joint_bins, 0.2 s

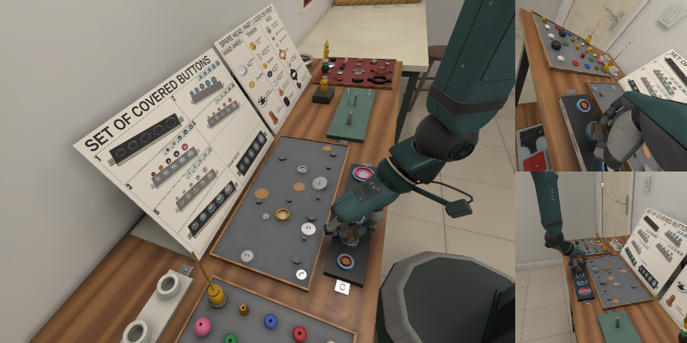R joints -48 50 128 -38 -1, 350 350 21, 3 3 -100, 66 75 4, 4, tips 18 33 106, 18 60 107, 6 43 67. Torso joints 725. Camera 253 643 474, 55 -49 -68, -74 -67 -12

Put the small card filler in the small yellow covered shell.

128 129 127 128 128 5 127 127 128 128 128 128 128 129 127 128
